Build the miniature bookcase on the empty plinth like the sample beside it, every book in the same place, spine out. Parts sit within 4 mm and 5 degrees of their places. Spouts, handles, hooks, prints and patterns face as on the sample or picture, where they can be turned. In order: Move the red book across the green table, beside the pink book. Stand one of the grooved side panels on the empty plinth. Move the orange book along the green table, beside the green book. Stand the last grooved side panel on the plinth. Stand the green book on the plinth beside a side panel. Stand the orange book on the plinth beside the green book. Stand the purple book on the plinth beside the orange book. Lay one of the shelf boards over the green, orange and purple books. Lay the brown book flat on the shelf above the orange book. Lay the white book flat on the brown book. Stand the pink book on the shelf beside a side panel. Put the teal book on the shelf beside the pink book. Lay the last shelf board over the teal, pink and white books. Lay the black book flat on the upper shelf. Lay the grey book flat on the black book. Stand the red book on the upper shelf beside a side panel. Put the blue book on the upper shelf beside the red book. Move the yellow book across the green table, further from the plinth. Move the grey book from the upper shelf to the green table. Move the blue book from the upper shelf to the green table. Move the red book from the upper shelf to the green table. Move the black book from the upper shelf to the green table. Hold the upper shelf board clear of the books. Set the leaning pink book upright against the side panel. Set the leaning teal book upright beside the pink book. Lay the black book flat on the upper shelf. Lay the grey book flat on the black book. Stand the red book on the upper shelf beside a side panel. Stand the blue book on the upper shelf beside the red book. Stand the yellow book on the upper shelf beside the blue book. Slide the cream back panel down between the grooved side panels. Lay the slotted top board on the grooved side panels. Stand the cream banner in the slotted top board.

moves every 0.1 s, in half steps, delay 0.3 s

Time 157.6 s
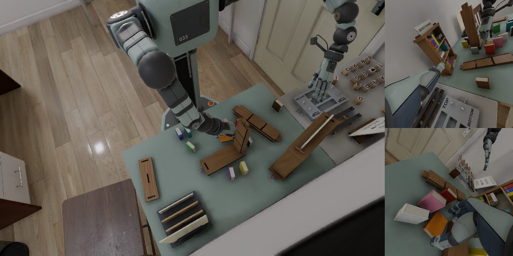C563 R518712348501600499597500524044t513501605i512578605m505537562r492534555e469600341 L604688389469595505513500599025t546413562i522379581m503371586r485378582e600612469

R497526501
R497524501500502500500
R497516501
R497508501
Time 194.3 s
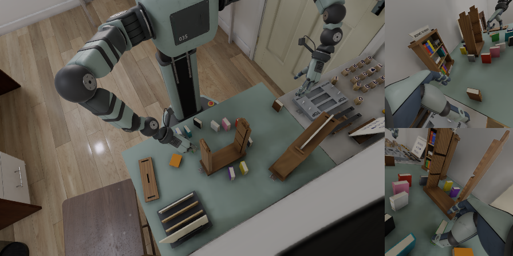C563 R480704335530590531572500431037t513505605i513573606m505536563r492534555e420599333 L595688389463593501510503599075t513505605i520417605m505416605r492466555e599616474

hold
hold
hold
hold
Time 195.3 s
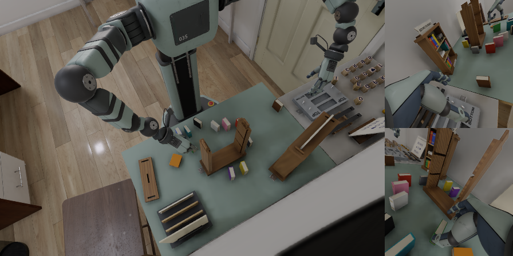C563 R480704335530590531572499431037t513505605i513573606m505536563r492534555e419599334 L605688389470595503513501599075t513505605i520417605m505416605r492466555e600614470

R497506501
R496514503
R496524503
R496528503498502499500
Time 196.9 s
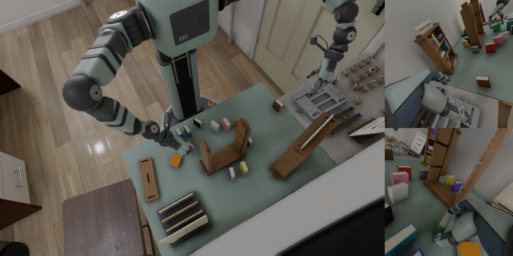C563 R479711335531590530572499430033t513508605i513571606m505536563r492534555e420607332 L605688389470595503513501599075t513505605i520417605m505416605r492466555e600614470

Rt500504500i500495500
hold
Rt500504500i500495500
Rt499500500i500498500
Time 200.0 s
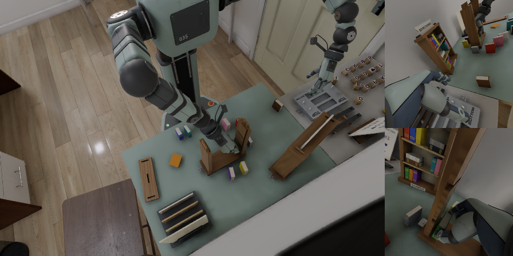C563 R524704331539590520547499412023t513514604i512563605m505538553r492536547e458601336 L605688389470595503513501599075t513505605i520417605m505416605r492466555e600614470

hold
R497500501
hold
R497500501
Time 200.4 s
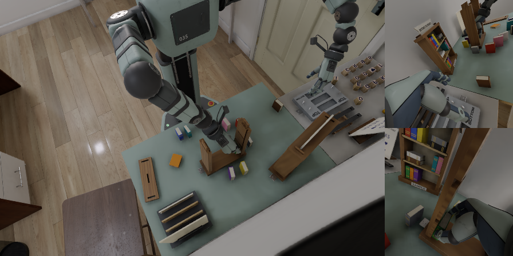C563 R526706332539590520547499412023t513514604i512563605m505538553r492536547e460603336 L605688389469595503513501599075t513505605i520417605m505416605r492466555e600614470

hold
Rt499514498
hold
hold
Rt500507499i501493499
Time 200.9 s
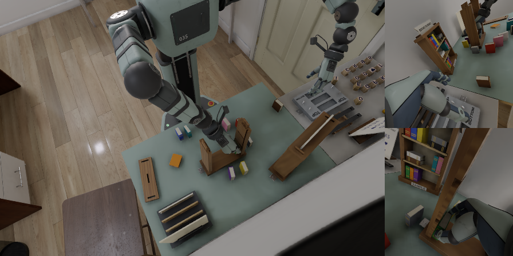C563 R526706332539590520547499412023t513514604i512563605m505538553r492536547e460603336 L605688389470595503513501599075t513505605i520417605m505416605r492466555e600614470

Rt501500500i500499500
Rt500499500i500501500
Rt500499500
Ri500501500
Rt500499500i500501500
Rt500495500i500505500
Rt500492500i500509500m500499504r500499504
Rm500500505
Rt500496500m500500505r500499504
Rt500499500m500500505r500499505
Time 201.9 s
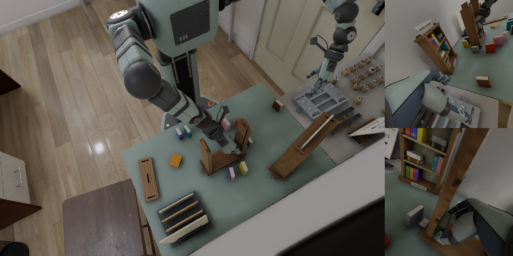C563 R526706332539590520547499412028t513511605i512566605m505538553r492536547e460603336 L605688389470595503513501599075t513505605i520417605m505416605r492466555e600614470

Rm500500504
R497492501m500499504r500499504
R496480500m500500502r500500502
R488472501496498503500
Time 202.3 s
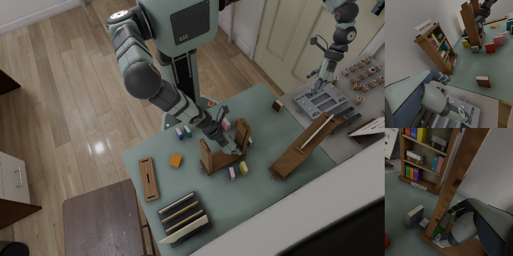C563 R526706332539590520547499412038t513505605i512574605m505537559r492534553e460603336 L605688389470595503513501599075t513505605i520417605m505416605r492466555e600614470

R478474502492494507500
R464480504483488511500
R444486507472482519500e497470510
R426492511463476528500
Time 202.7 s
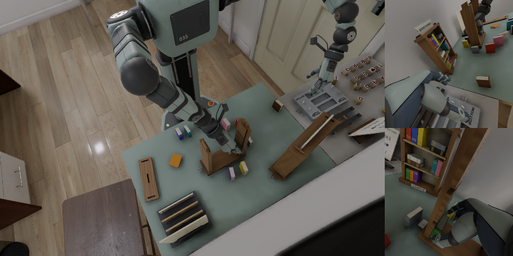C563 R524702332538591519548498412038t513505605i512574605m505537562r492534555e459600336 L605688389470595503513501599075t513505605i520417605m505416605r492466555e600614470

R416496515456472533500
R408498513451468538500
R403502508450468539500
R402508503452468540500
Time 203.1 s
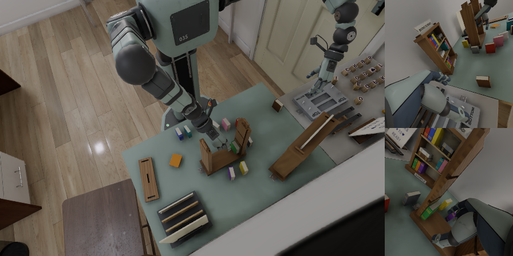C563 R511700333520598501562488422038t513505605i512574605m505537562r492534555e458592339 L605688389470595504513501599075t513505605i520417605m505416605r492466555e600614470

R400516497452470540500
R400520488452472540500
R403524483454472541500
R412530483458476537500e482582466
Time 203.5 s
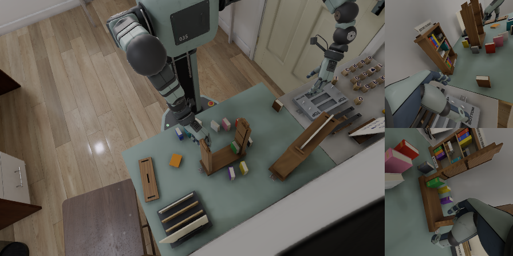C563 R489701333495594465583485446038t513505605i512574605m505537562r492534555e465590343 L605688389469595503513501599075t513505605i520417605m505416605r492466555e600614470

R430538486467482528500
R451540490479488518500
R475534496488496510500
R491522500
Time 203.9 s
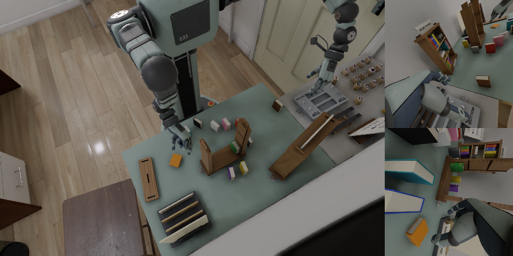C563 R469706329480573435594495467038t513505605i512574605m505537562r492534555e469604340 L605688389469595503513501599075t513505605i520417605m505416605r492466555e600614470

R497510501500500500500
hold
hold
hold
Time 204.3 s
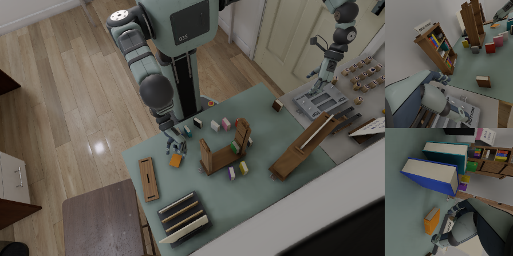C563 R465713327478566428595499470038t513505605i512574605m505537562r492534555e465616337 L605688389470595503513501599075t513505605i520417605m505416605r492466555e600614470

hold
R497506501
R497514501
R498522499
R498528499
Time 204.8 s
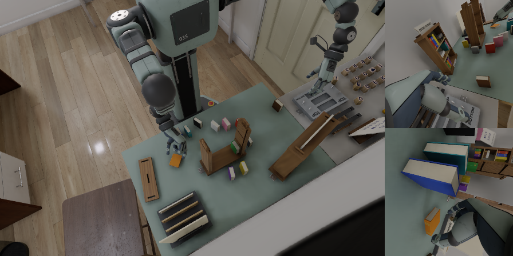C563 R465713327478567429596499471038t513505605i512574605m505537562r492534555e467616337 L605688389470595503513501599075t513505605i520417605m505416605r492466555e600614470

R500526500
R499518502
R497508501
R497502501
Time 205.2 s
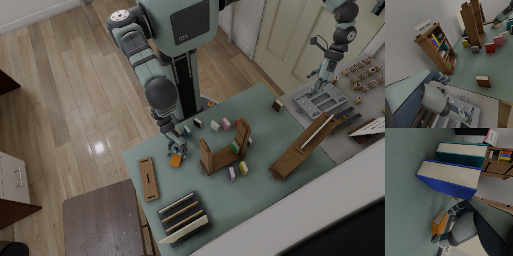C563 R465718327478567429596499471038t513505605i512574605m505537562r492534555e467620338 L605688389470595503513501599075t513505605i520417605m505416605r492466555e600614470

hold
hold
Rt500501500i501498500
Rt500504500i501495500
hold
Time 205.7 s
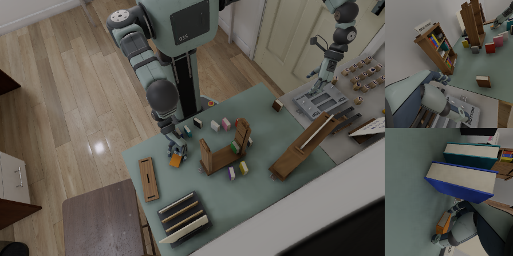C563 R465720327478567429596499471038t513505605i512574605m505537562r492534555e468623338 L605688389470595503513501599075t513505605i520417605m505416605r492466555e600614470

Rt500504500i500495500
Rt500503500i500495500
Rt500503500i500495500
Rt500504500i500495500
Rt500504500i500495500
Rt500504500i500495500
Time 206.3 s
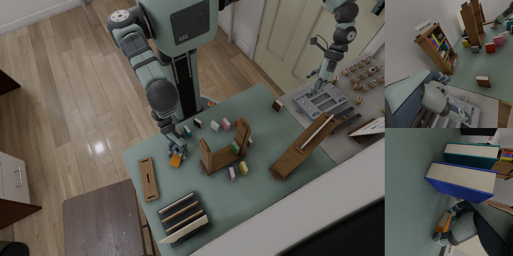C563 R465720327478567429596499471030t513509605i513567605m505537562r492534555e468623338 L605688389470595503513501599075t513505605i520417605m505416605r492466555e600614470

Rt500501500i500499500
Rt500506499i500494499m500500499r500500499
Rt500511498i501490498m500500497r500500497
Rt500513498i501488497
Rt501514498i502486497m500500497
R497498501m500500497r500500498
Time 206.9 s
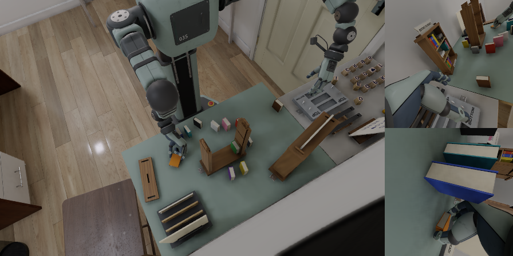C563 R465720327478567429596499471026t513512605i513563605m505537562r492534555e468623338 L605688389470595503513501599075t513505605i520417605m505416605r492466555e600614470

R499486502r500500498
R503474504502502496500m500500497r500500498
R516468508511510488500
R531468514523520478500m500500498r500500498
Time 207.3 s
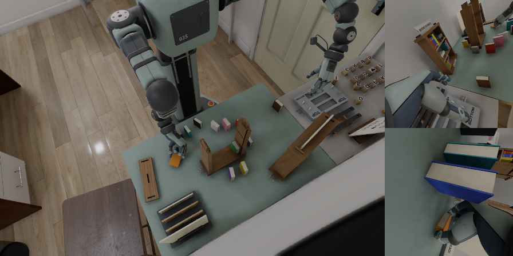C563 R465720327478567429596499470024t513513604i513562605m505537558r492534552e468623338 L605688389470595503513501599075t513505605i520417605m505416605r492466555e600614470

R546470520535528468500m500500498
R557470525543534461500
R563472526549536458500m500501498r500501498
R563474522549532458500e478440504
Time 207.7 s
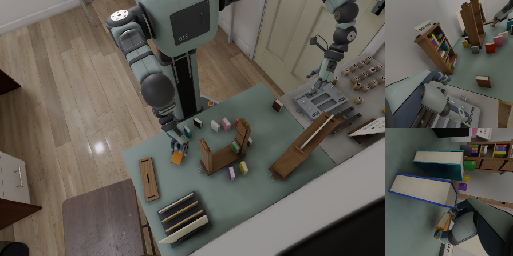C563 R469714329479575437593494463024t513513604i513562605m505537555r492534550e466614337 L605688389470595503513501599075t513505605i520417605m505416605r492466555e600614470

R567474519552530457500e471452503 Le501506498
R567476515553528455500
R570476505552524453500r500501499
R573478493548522451500
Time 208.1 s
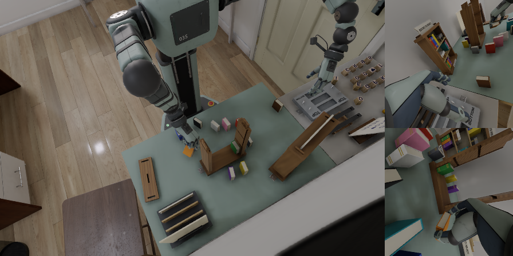C563 R481709334491594467579486440024t513513604i513562605m505537553r492534548e459600336 L605688389470595503513501599075t513505605i520417605m505416605r492466555e600613470

R578480480547520450500
R581484470545516449500
R570492465536512458500
R555504468527510466500
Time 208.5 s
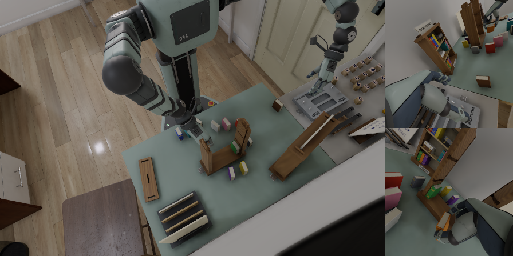C563 R500704337526596508558491419024t513513604i513562605m505538553r492536547e448597334 L605688389470595503513501599075t513505605i520417605m505416605r492466555e600614470

R537514477516506479500
R516520486506502492500
R504514493502500496500
hold
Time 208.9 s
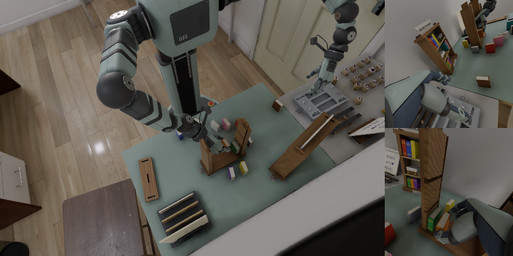C563 R516701332554580528549497413024t513513604i513562605m505538553r492536547e442607331 L605688389470595503513501599075t513505605i520417605m505416605r492466555e600614470

hold
hold
hold
R502502501501502503500
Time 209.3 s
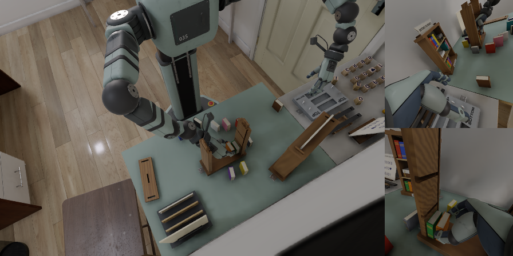C563 R520704329560574531547499412024t513513604i513562605m505538553r492536547e443611330 L605688389470595503513501599075t513505605i520417605m505416605r492466555e600614470

R506506501503504504500
R509510500
R506512501502500501500
R502508501502500501500
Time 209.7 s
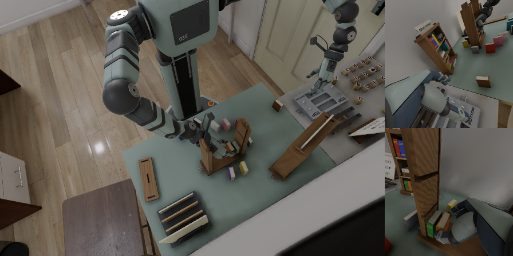C563 R520704329559575531546500411024t513513604i513562605m505538553r492536547e444611331 L605688389470595503513501599075t513505605i520417605m505416605r492466555e600614470

hold
hold
hold
Rt502514498i500487498
